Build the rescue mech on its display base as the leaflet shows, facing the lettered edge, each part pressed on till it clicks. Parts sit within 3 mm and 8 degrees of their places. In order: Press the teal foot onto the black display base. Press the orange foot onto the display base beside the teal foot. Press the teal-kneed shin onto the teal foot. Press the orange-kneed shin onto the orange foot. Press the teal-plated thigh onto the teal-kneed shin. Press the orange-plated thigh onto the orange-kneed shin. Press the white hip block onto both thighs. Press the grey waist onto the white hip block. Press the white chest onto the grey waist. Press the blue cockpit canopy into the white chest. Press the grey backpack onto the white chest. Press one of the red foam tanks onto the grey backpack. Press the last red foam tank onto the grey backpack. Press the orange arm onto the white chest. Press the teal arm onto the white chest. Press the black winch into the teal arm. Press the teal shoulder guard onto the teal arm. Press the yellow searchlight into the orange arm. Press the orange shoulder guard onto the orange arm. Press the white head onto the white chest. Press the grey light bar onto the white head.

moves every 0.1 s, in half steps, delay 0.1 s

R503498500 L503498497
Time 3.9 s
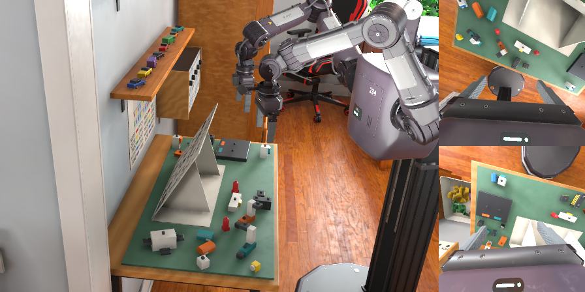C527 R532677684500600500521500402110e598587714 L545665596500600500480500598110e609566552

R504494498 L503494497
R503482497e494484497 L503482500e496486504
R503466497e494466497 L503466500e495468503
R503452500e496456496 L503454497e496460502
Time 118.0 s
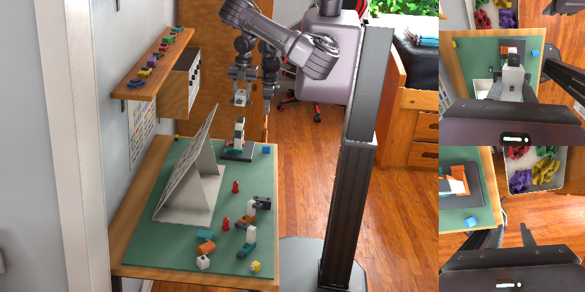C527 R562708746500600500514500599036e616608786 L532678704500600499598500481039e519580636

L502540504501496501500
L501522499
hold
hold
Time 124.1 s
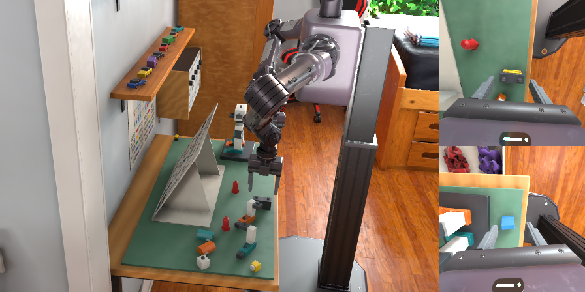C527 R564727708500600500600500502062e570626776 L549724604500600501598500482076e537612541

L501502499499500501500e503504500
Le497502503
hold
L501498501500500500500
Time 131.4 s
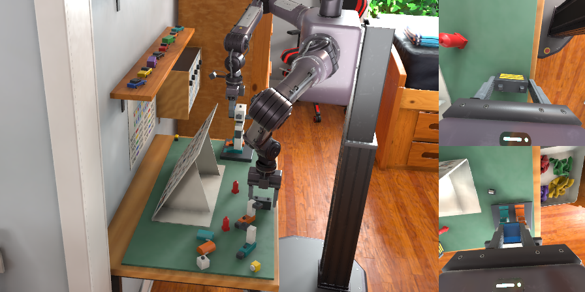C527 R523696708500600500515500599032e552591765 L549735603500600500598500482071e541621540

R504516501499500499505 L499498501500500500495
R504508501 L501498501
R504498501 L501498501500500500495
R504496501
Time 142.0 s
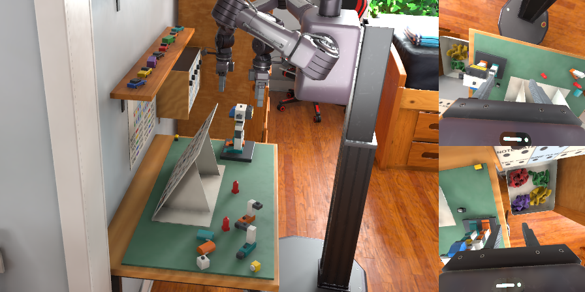C527 R513686752500600500515500599043e576588780 L544669676499600499507499400076e514574618

L452456427499460501500e506476406
L461458430500460500500e511480407
L471462434500462500500e514486413
R501498499 L477466439501466501500e518490420
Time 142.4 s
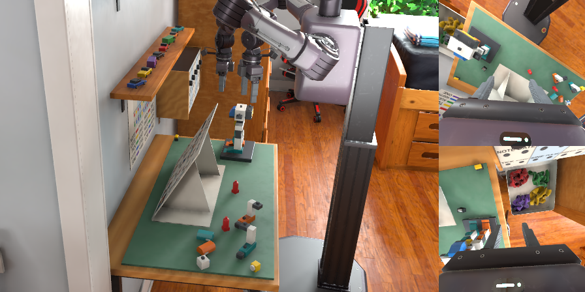C527 R513686752500600500515500599043e576589780 L534660661499600498537499407076e515569596

L485472448503472500500e520494430
L492478458501478499500e517498445
L497486470501484499500e512500465
L499492486500492500500
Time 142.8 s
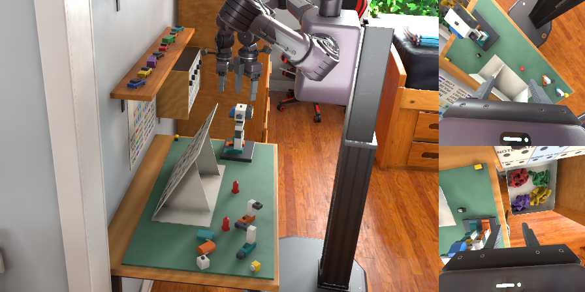C527 R513686752500600500515500599043e576589780 L531654650500600500555500417076e520567580

L501496493
L501498499500500500500
L501500499
hold
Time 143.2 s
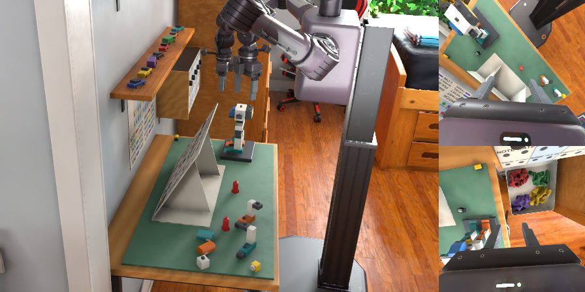C527 R513686752500600500515500599043e576589780 L531654650500600500557500418076e521567578

hold
hold
R503492497 L503494497
R501480499e494486497 L501482499e499484501
R501472499e491474498 L501472499e497472503
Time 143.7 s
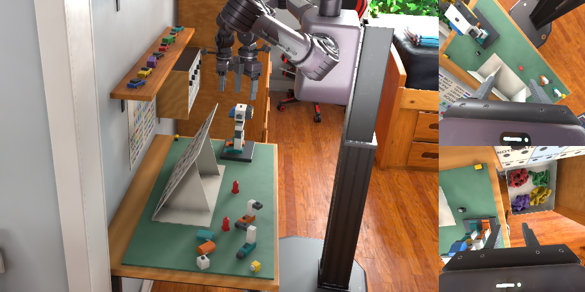C527 R513685752500600500515500599043e576588780 L531653649500600500557500418076e521567578

R503474497e491472498 L503474497e497474503
R503486497 L503486497e499488501
R501494499
hold
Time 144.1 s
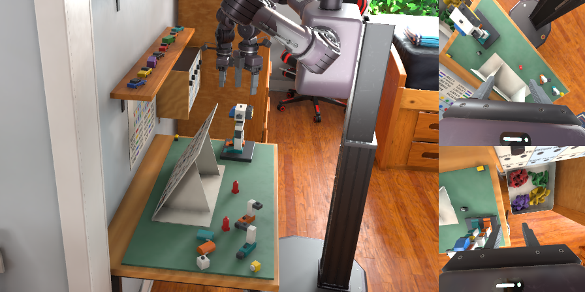C527 R513680752499600500515500599043e576584780 L531648649500600500557500418076e521562578

hold
hold
hold
B497497491
B491492475
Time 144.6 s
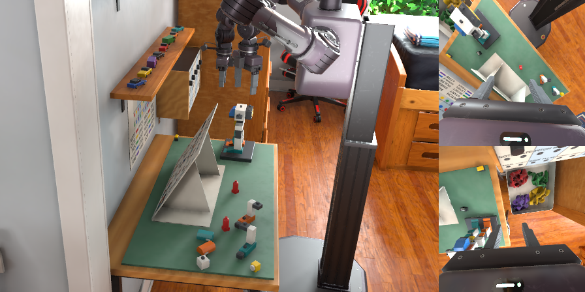C527 R513680752500600500515500599043e576584780 L531648649500600500557500418076e521562578

B486488461
B484487457
B487489466
B493494483
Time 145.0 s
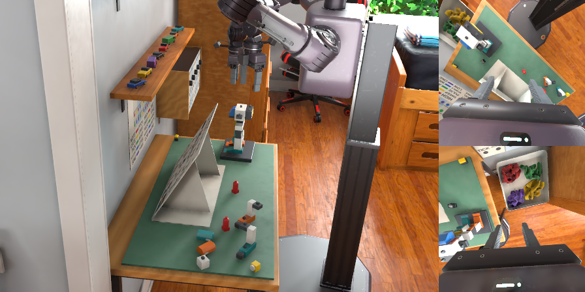C527 R529680765500600500525500597043e595584786 L537648660500600500548500413076e520562590

hold
hold
hold
hold
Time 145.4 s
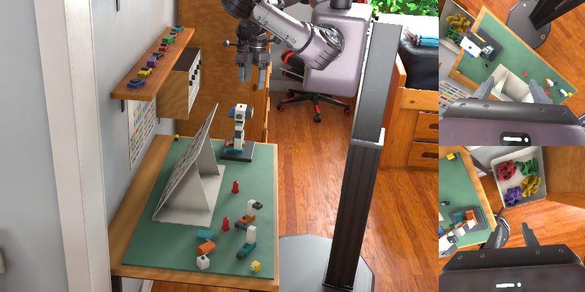C527 R534680768500600500528500596043e600583787 L539649663500600500546500411076e520562593

hold
R509498502500500500500
hold
hold
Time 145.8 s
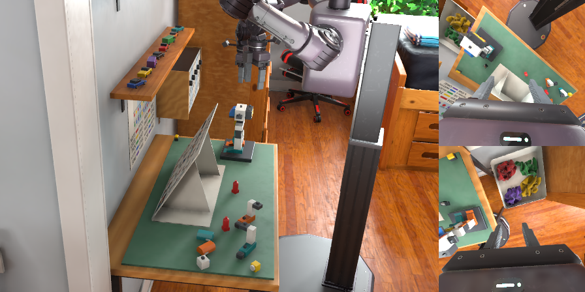C527 R535680768500600500528500596043e601584787 L540648664500600500546500411076e520562594

hold
L498512493500498500460e501496499
L498526487500496500460e504494496
L493552478500494500460e494514489
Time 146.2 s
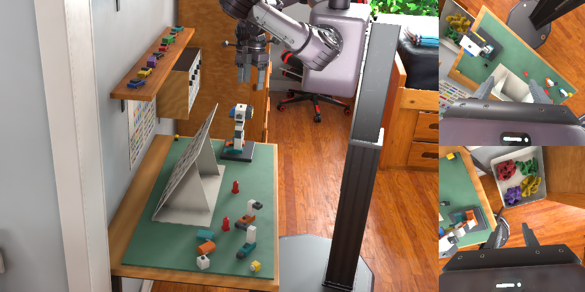C527 R534680768500600500528500596043e601584787 L539650663500600500546500411076e520561594

L487580464500492500500e482538484
L485604451500490500460e475556480
R500498497 L486616447501488501500e472574475
L491620441501488501500e477586466
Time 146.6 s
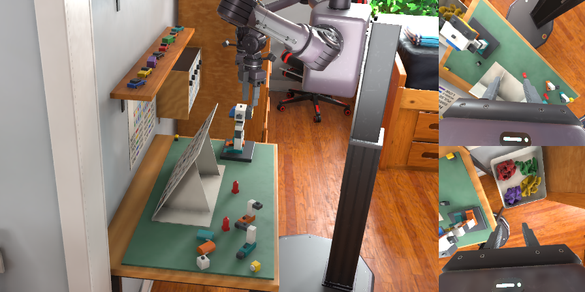C527 R535680768500600500528500596043e601584787 L536666656500600500552499414043e517568591

L495618437501488501500e488588460
L494616435501488501500e500604441
L492616434500488500500e513614428
L485612433500488500500e530602425
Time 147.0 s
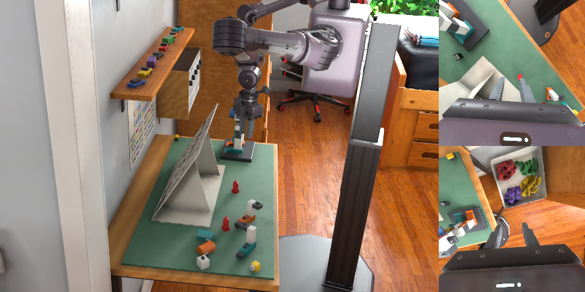C527 R535680768500600500528500596043e601584787 L534693644500600500559500419032e514589581

L478604435501490501500e540576434
L474586445500492503500e533552454
L477566457499494501500e522534469
L483544474500496500500e516524479
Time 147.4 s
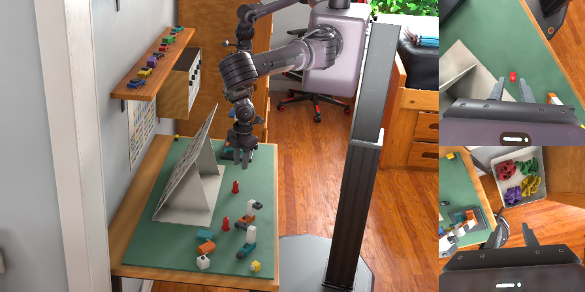C527 R535680768500600500528500596043e601584787 L530714631501600500565500424032e521606567

L489526485501496501500e511514488
L495512493e504508498
Le500502500
hold
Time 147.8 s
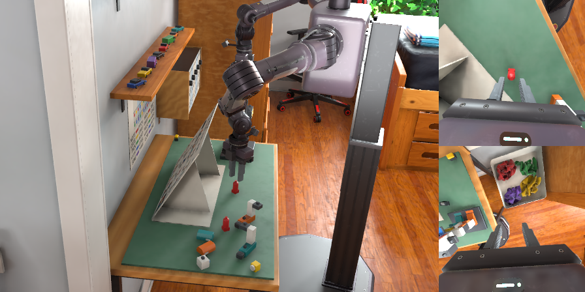C527 R535680768500600500528500596043e601584787 L527723626500600500567500426032e524610564

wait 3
L501500501
L502500504
hold
hold
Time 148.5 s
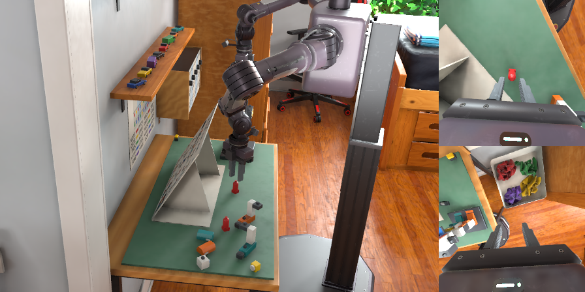C527 R535680768500600500528500596043e601584787 L527723626500600500567500426032e524610565

hold
L501506499
L503516497
L503530497
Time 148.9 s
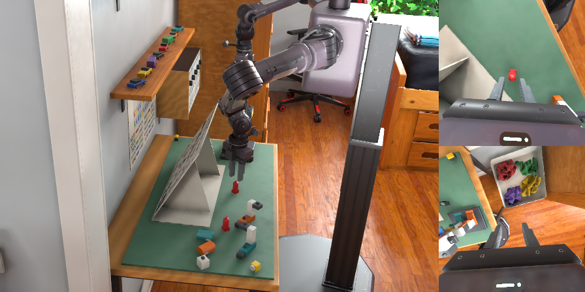C527 R535680768500600500528500596043e601584787 L526724626500600500567500426032e523611565

L503542497500498500500
L501546499
L501540499500500500494
L503528500
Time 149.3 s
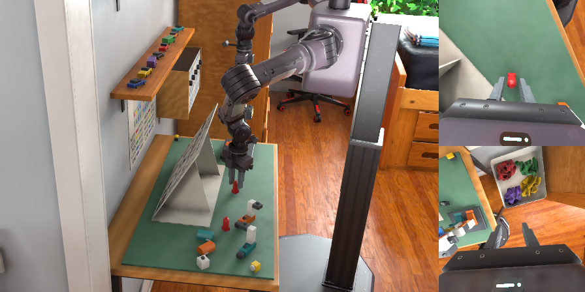C527 R535680768500600500528500596043e601584787 L527732626500600500568500427032e523615568

L501516499
L501508499
L501502499500500500494
hold
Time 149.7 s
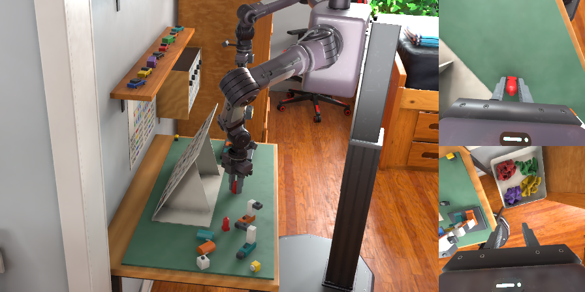C527 R535680768500600500528500596043e601584787 L527737626500600500568500427026e522617569

L500498500500500500494
hold
hold
hold
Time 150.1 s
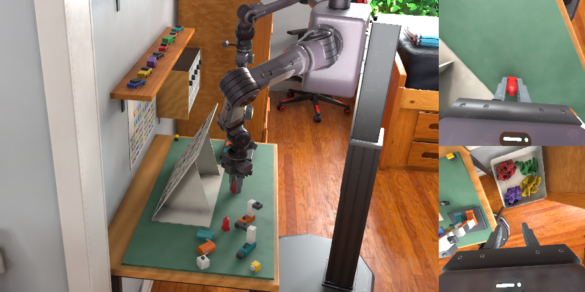C527 R535680768500600500528500596043e601584787 L527737626500600500568500427020e522617569

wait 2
L503488500
L504474501
L506460508500504500500
L512450519500510500500
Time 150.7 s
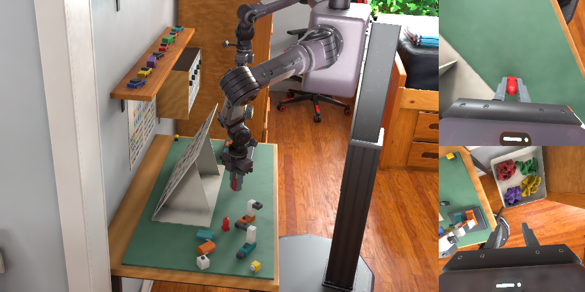C527 R535680768500600500528500596043e601584787 L527733627500600500568500426020e522616568

L523440543500514500500e479482527
L533432565500518500500e464482551
L534428582499520501500
L532426590500522500500
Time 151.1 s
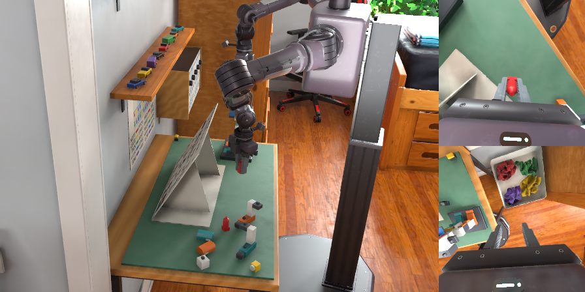C527 R535680768500600500528500596043e601584787 L532719638500600500558500419020e518612573

L526426591499526499500
L520426591499528499500
L515428591500530500500e473448610
L509430592500530500500e480430609
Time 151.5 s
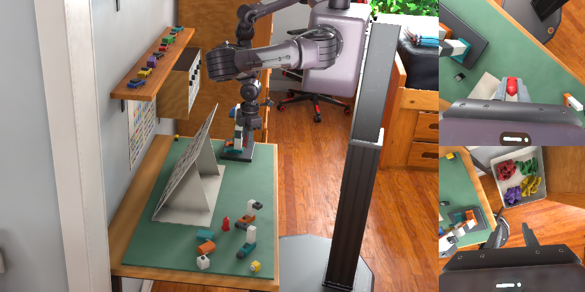C527 R535680768500600500528500596043e601584787 L537703658500600500541500409020e510608593

L506432595500532500500e494420605
L506436595501534499500e505430593
L505440593501536499500e516432587
L505444590500536500500e521440581
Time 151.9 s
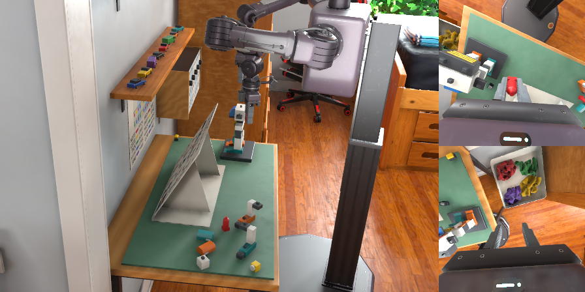C527 R535680768500600500528500596043e601583787 L538690677500600500520500402020e508592616

L506454583501534501500
L505466572503532500500
L503484551501526499500
L502498531500520500500
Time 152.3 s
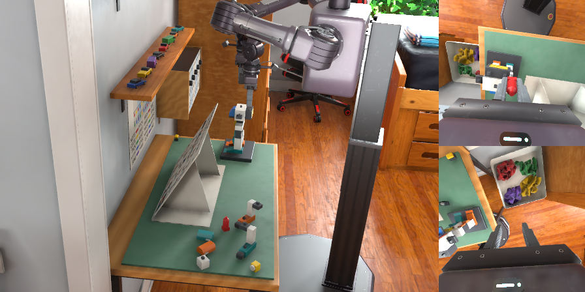C527 R535680768500600500528500596043e601584787 L539680696500600500494500400020e513583633

L502510513501512501500
L500514503
L500510497
L501502496
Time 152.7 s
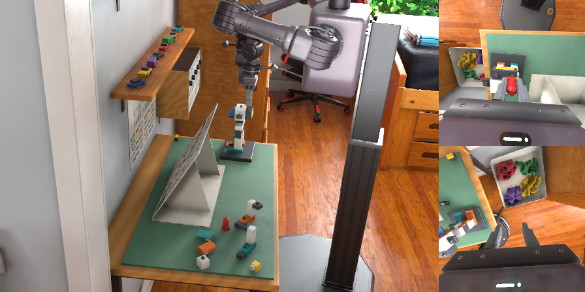C527 R535680768500600500528500596043e601584787 L539682700500600500484500401020e514584637

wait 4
L501500496
hold
L501498496
L501498496
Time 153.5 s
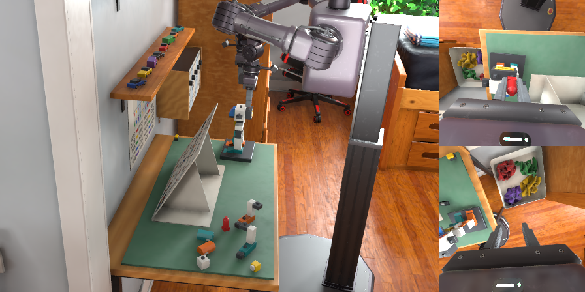C527 R535680768500600500528500596043e601584787 L539682700500600500484500401020e514584637

hold
hold
L504504498
L504510498500502500500
L504514498
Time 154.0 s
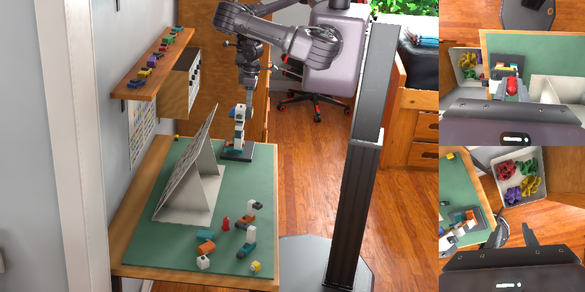C527 R535680768500600500528500596043e601584787 L539682700500600500484500401020e514584637

L503516497
L503520497
L501522499
L500518497
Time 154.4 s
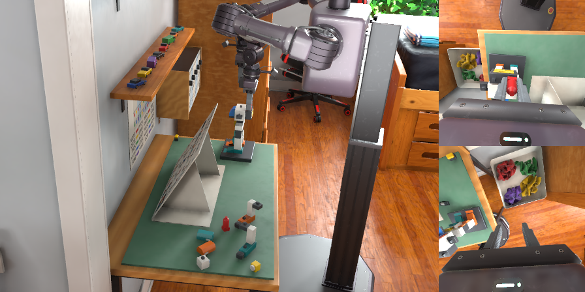C527 R535680768500600500528500596043e601584787 L540686700500600500483500401020e514586638

L500522497
hold
hold
L497506497
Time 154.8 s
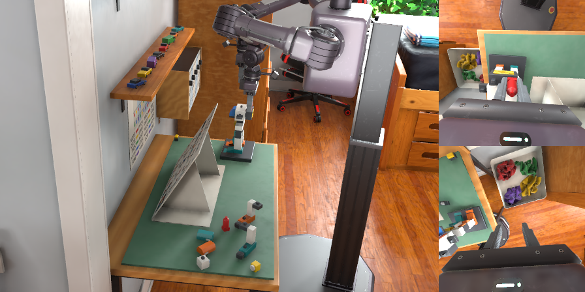C527 R535680768500600500528500596043e600584787 L540688700500600500483500401020e514587638

L497498497
L500496497
L500496497
hold
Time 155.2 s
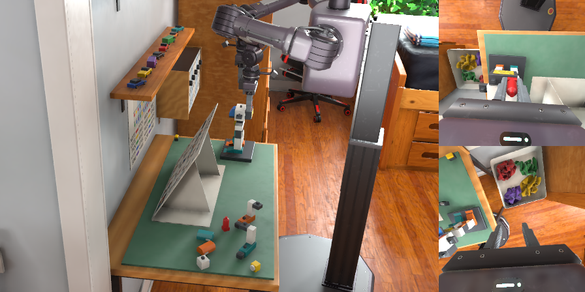C527 R535681768500600500528500596043e601584787 L540687700501600500483500401020e514587638

hold
L500496497501500501512
L500494497
hold
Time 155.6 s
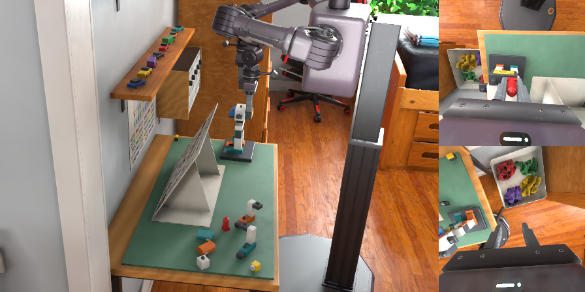C527 R535680768500600500528500596043e601584787 L540687700501600500483500401020e514587638

hold
hold
hold
hold
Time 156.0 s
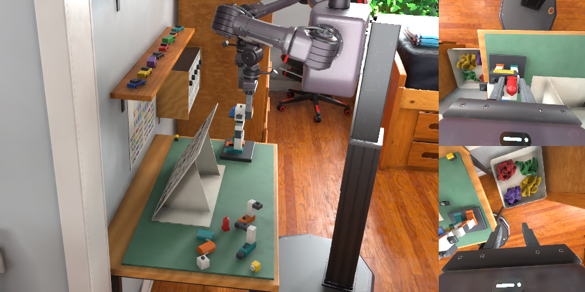C527 R535680768500600500528500596043e601583787 L539687700501600500483500401032e514587637

L501498499
L501488499
L503474497
L503452497e505468494
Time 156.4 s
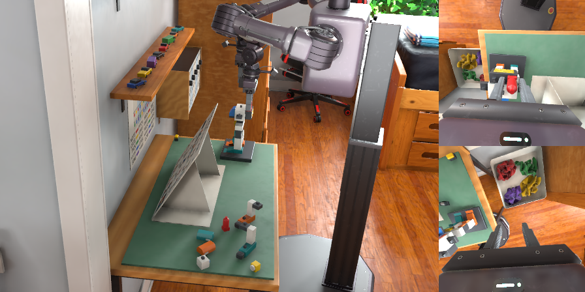C527 R535680768500600500528500596043e601584787 L539685700500600500483500401032e514586637

L503436494500498500500e507458490
L499442483499496501500e505454480
L496458469500494500500e504456471
L491482441500492500500e493474448
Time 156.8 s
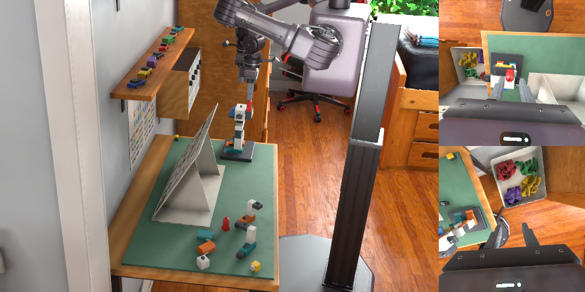C527 R535680768500600500528500596043e601583787 L539673698500600500485500401032e515578634

L488504414500490500500e483496429
L487524394500488500500e478512413
L487538383499486499500e481520402
L491546382499486499500e488526400
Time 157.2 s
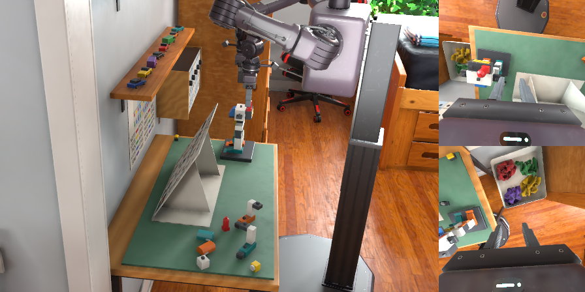C527 R535680768500600500528500596043e601583787 L536675679500600500493500400032e512575619

L492550383500488500500e494534393
L494550384500486500500e504544391
L497550384500484500500
L500550384500484500500
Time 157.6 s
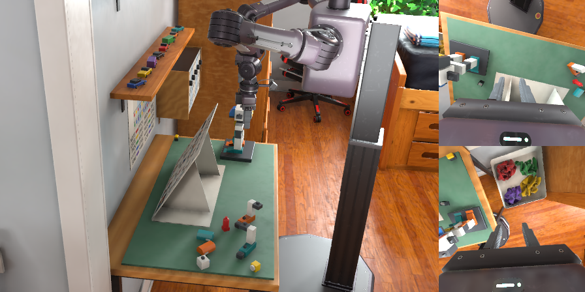C527 R535680768500600500528500596043e601584787 L534687653501600500504500400032e511583595

L501550385499484501500e546562374
L501550385499482501500e569572366
Re493502499 L502550384500480500500e599564363
L502548384500480500500e622550373
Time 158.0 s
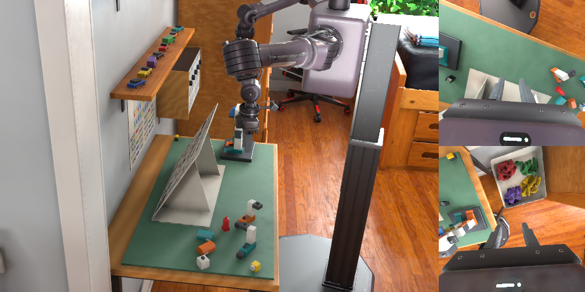C527 R535680768500600500528500596043e601584787 L534698628500600501517500402032e522595565

L498548383499480501500e632532395
L492548383499480501500
L485546385500482500500
L476544387500484500500
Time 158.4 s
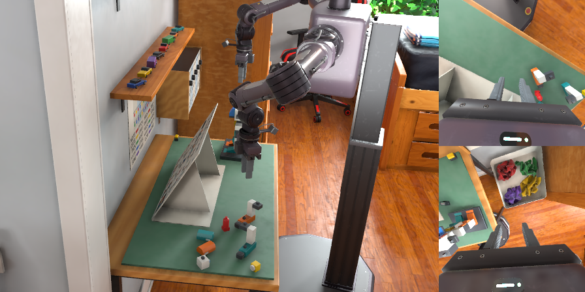C527 R535680768500600500528500596043e601584788 L533709602500600500532500405032e551603542

L467542390499484501500
L456538399499486501500
L451532411500488500500
L457526429500492500500
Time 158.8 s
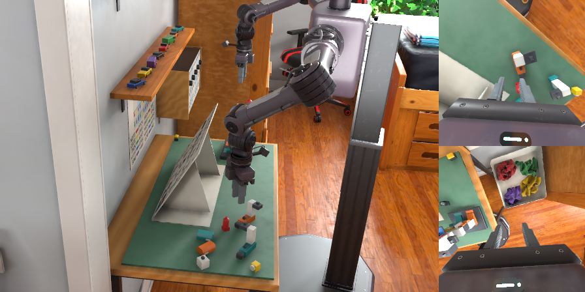C527 R535680768500600500528500596043e601584787 L525718579500600500543500410032e566602537

L465520449499494501500
L477514471499496501500
L488510486500496500500
L497504495
